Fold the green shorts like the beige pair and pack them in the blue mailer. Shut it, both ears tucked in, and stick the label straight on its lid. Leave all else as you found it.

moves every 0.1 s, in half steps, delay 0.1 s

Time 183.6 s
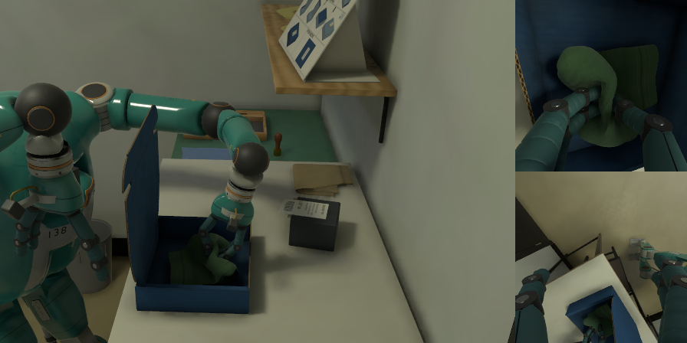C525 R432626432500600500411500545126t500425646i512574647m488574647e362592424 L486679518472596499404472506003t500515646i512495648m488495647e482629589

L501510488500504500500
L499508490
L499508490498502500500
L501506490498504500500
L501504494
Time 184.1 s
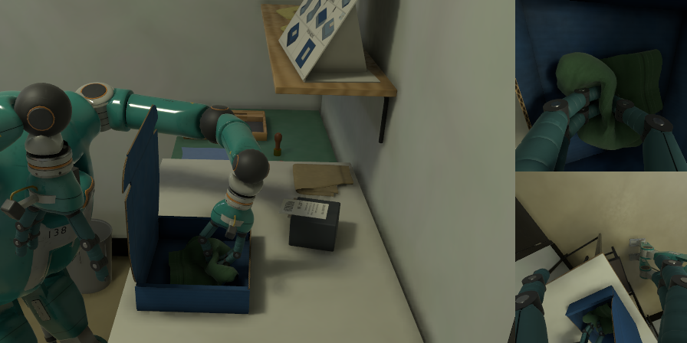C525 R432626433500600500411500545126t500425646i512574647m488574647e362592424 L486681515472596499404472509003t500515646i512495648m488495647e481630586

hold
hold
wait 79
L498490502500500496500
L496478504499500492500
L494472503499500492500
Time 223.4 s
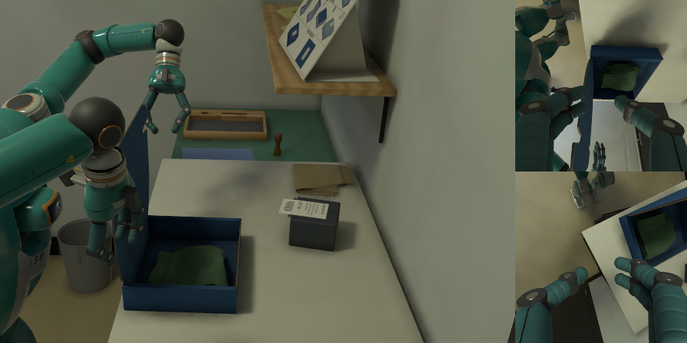C525 R450626442499596528538475589033t500474645i512525647m488525647e392593386 L449628575500582443600500499033t500525646i512476646m488476647e389600647

R492502508508528510500 L488498502498500500500
R492500508508528510500 L488498500
R492500508508528512500 L488500498
R492502508508526512500 L490500496
R492502510508526510500 L492500492
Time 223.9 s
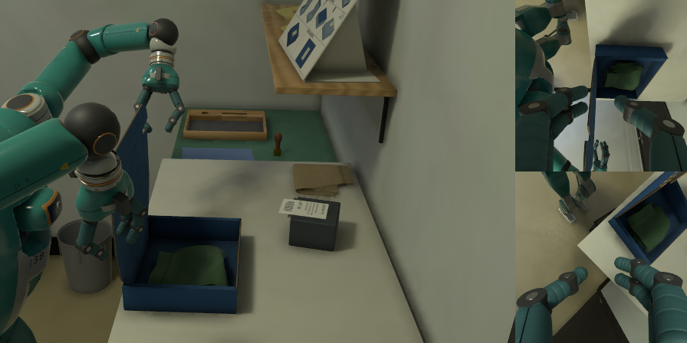C525 R448626445498594535563474573033t500474645i512525647m488525647e390594385 L445628575500582443600500499033t500525646i512476646m488476647e386600648

R492500510508528510500 L494500488
R492500510508528510500 L494500486
R492502512508526510500 L494502484
R492502512510526510500 L494502484
R492502514510526510500 L496502484
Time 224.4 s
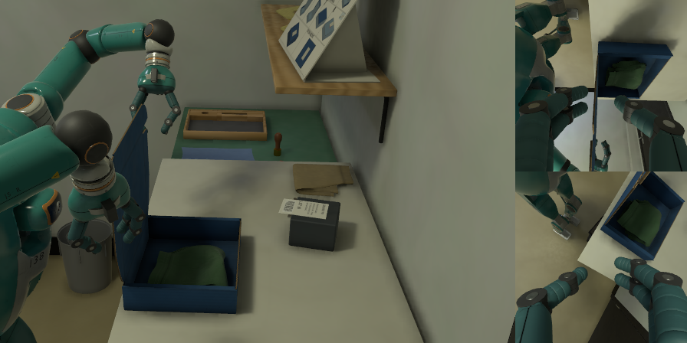C525 R446627448499590543583477550033t500474645i512525647m488525647e387596383 L443628572500582443600500499033t500525646i512476646m488476647e386600648

R492502516508526512500 L496500484
R490502518508528514500 L498500486
R488502520508530516500 L498502488
R490504524510530518500 L498502488
R490504526510530518500 L498500488
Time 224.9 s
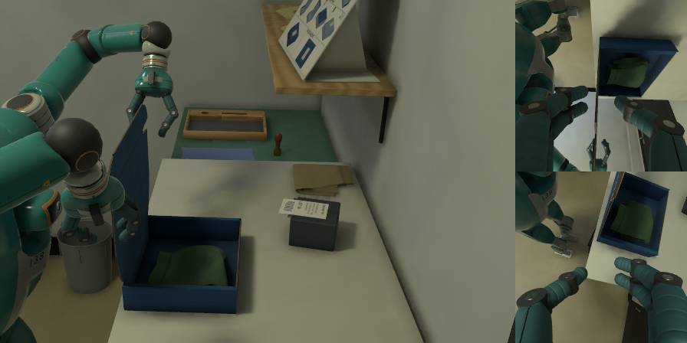C525 R443627453501586551596486523033t500474645i512525647m488525647e384597382 L442629568500582443600500499033t500525646i512476646m488476647e388599648

R490504528508528518500 L500500488
R490504530508524516500 L500502490
R492506532506518512500 L498502490
R494504532504512508500 L498502490
R496504530502506504500 L500502490
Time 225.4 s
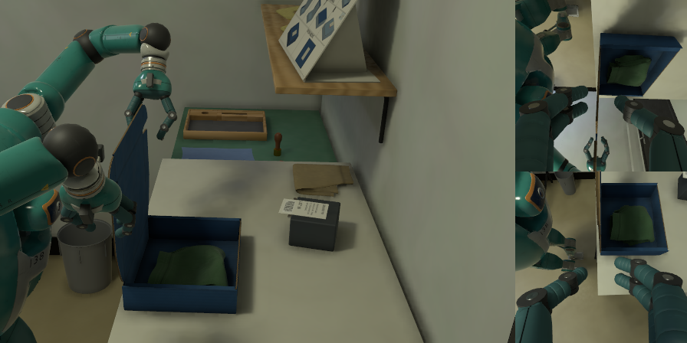C525 R441628462500582557600499501033t500474645i512525647m488525647e385597383 L442629565500582443600500499033t500525646i512476646m488476647e390599647

R498504530e512488508 L500502490
R500502530 L500502490
R498502530 L500500490
R500504530 L500500490
R502504528 L500502490
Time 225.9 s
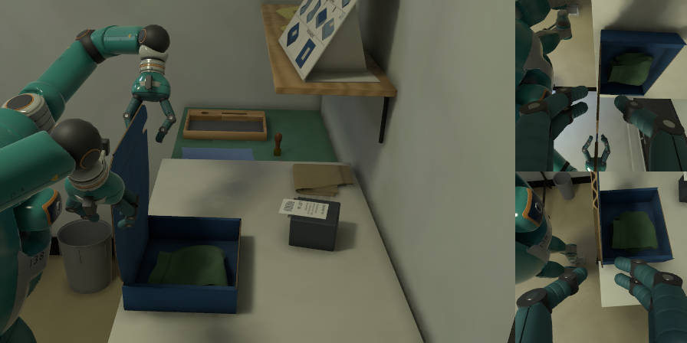C525 R441629470501582557600500499033t500474645i512525647m488525647e388594384 L442629562500582443600500499033t500525646i512476646m488476647e391599647

R502502516
R500500504 L500500498
hold
hold
R500500502t500503501i500495500m500495500 Lt500496500i500504500m500504500
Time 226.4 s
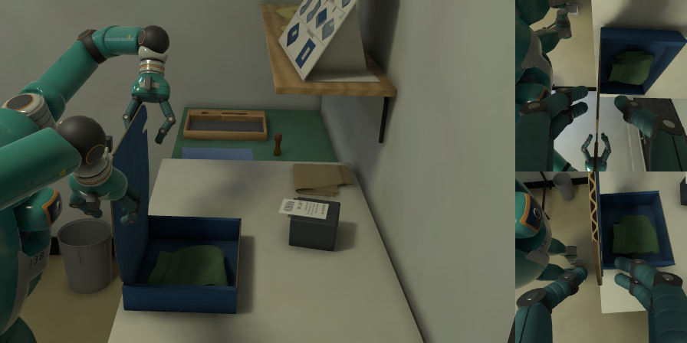C525 R441629473501582557600500499033t500474645i512525647m488525647e391593386 L442629561500582443600500499033t500525646i512476646m488476647e392599646

R500500506t500504501i500494500m500494500 L498500498t500495500m500505500
R500500508t500504500 L498500496500502502500t500495500i500504500m500505500
R500500506t500506500i500494500m500494500 L498500494t500495500i500504500m500505500
R502500506t500506500i500494500m500494500 L498500494t500495500i500504500m500505500
R500500508t500505500i500494500m500494500 L496500494t500495500i500504500m500505500
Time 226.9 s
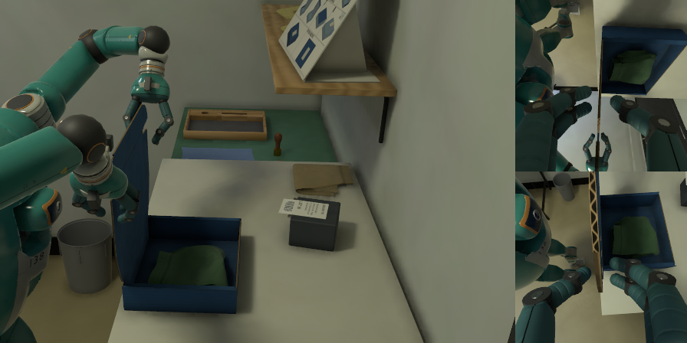C525 R441629475501582557600500499019t500481646i512517647m488517647e392593386 L441629560499582443600500498020t500518646i512481646m488482647e393599646

R500500506t500506500i500494500m500494500 Lt500495500i500504500m500505500
R500500504t500506500i500494500m500494500 L498500498t500495500i500504500m500505500
Rt500506500i500494500m500494500 L500500498t500495500i500504500m500505500
R500500502t500506500i500494500m500494500 L500500498t500495500i500504500m500505500
Rt500506500i500494500m500494500 Lt500495500i500504500m500505500
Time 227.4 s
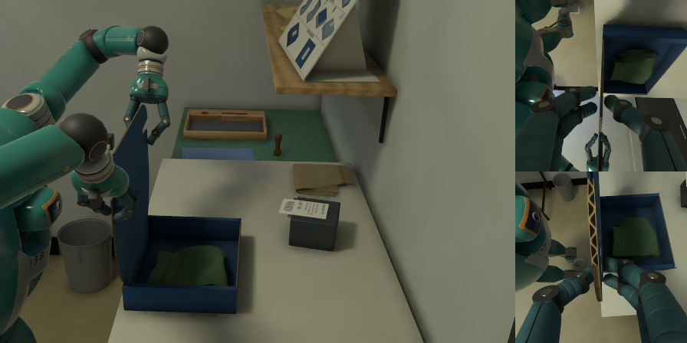C525 R441629476501582557600500499002t500489646i512508647m488508647e393593387 L441629559499582443600500498006t500511646i512487646m488489647e393599646

R500500500502500500500t500503500 Lt500495500i500504500m500505500
Rt500505498i500496498m500496498 Lt500498500i500505500m500505500
Rt500510495i500493496m500493496 Lt500500499i500505500m500501499
Rt500514492i500490494m500490494 Lt500501499i500505500m500500499
Rt500513493 Lt500495498i500501499m500504498
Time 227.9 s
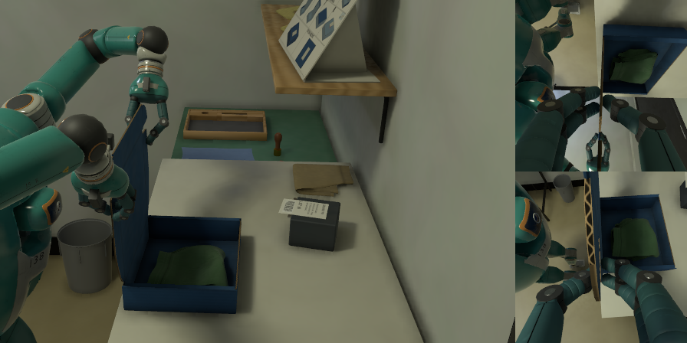C525 R441629476501582558600500499000t500491646i512507647m488507647e393593386 L441629559499582443600500498001t500510646i512492647m488492647e393599646

Rt500513493i500488495m500489495 Lt500489496i500504498m500508497
Rt500513494 Lt500484494i500507496m500511496
Li500509496m500511496
Lm500512495
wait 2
R502500500500492500500 L502500500500508500500
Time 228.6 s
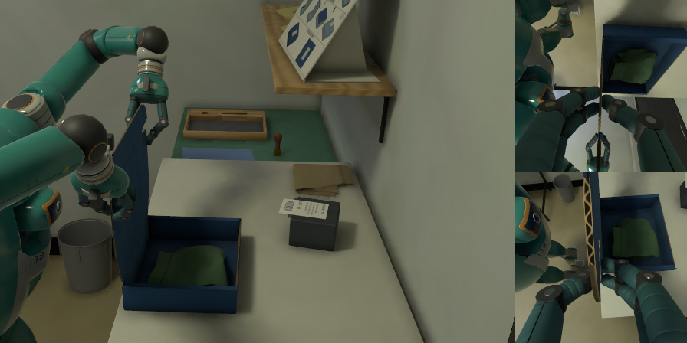C525 R441629476501582558600500499000t500491645i512506647m488506647e393593386 L441629559499582443600500498000t500507646i512492647m488492647e393599646

R506500500498484500500 L506502500500516500500e514494494
R508498502498480500500 L508502500500520500500
R508500502500478500500 L508502498500522500500
R508500500500476500500 L508502498500524500500
R508500502500474500500 L508502498500524498500
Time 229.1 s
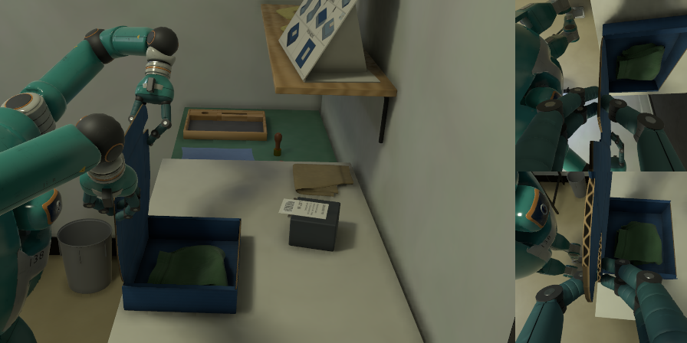C525 R443629476491582557599500515000t500491646i512507647m488505646e397592388 L442629559489582444598501482000t500507646i512491647m488493647e398598644

R510500504500474500500 L508502496500526500500t500488494i500511495
R510500504500472500500m500492496 L510502496500528500500
R510500504500470500500 L510502494500530500500
R508500506500468500500e536494526 L510502494500532500500
R508500508500468500500i500487494m500494498e536490528 L510502492498532500500i500514494m500510496e536498474
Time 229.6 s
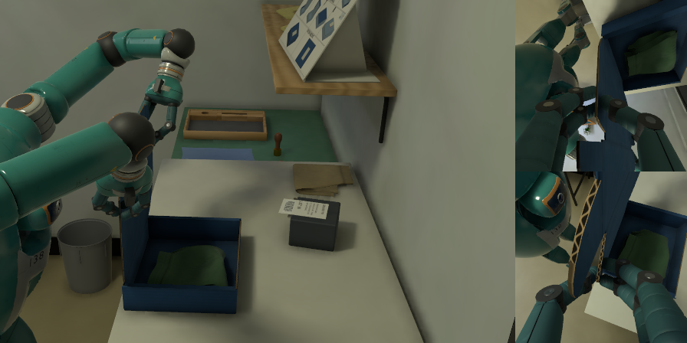C525 R445630477475582552590500544000t500490646i512508647m488504646e407591394 L444629558473582449589501454000t500506645i512489647m488494646e409599639

R510498508500466500500 L508502492498532498500e538496474
R508498510500466500500 L508500490500534498500
R508500512500468498500 L508502488500534500500
R508500512500468498500 L508502488500532500500
R508500512500468500500 L506502486498532498500
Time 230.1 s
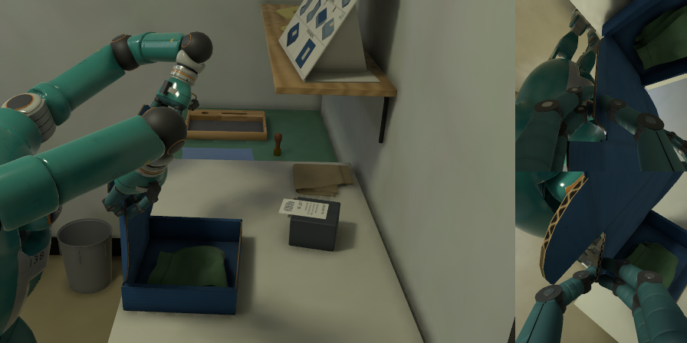C525 R447629478461582541573500569000t500490646i512507647m488503646e417590402 L446629557459582460571501430000t500506645i512487647m488494647e419599631

R506500512500468500500 L506502486498532498500t500490495
R506498512500470500500 L506502486500530500500
R506498512500474500500 L504502488500528500500
R504500510502476500500 L502502488498526500500i500517493
R504500510502476498500e518496526 L502502488498524500500
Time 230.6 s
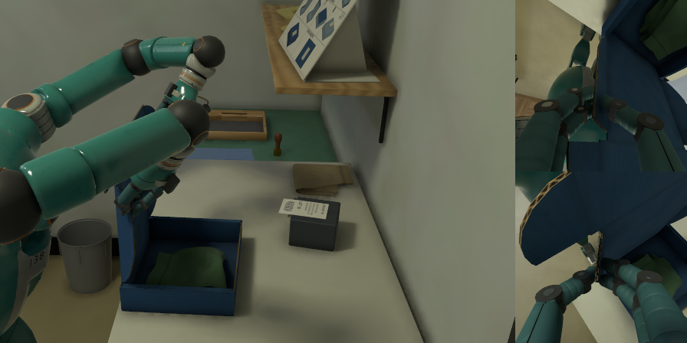C525 R448629480451582530553501585000t500490646i512506647m488504646e424591409 L448629556450582470552500414000t500506645i512487647m488494647e426599625

R504498510500478498500t500516492m500495498 L502502488500524498500
R502500510500480500500 L502502488500522498500
R502500508500482500500 L502502490500520500500
R502500506500488500500 L500502492
L498502494498504500500
